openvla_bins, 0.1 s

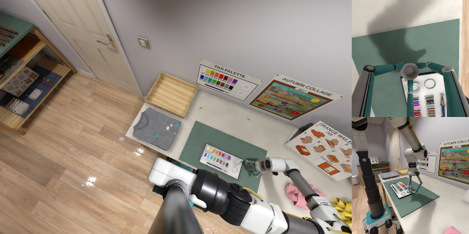R 550 368 1106, 2 36 93, -90 41 -14, 31, tips 0 -23 199, 18 10 199, -19 11 199. Base. Camera 2038, -1 -36 -93

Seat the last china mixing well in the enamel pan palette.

112 131 130 128 128 128 23 128 128 128 128 128 128 128 128 128 128 128 128
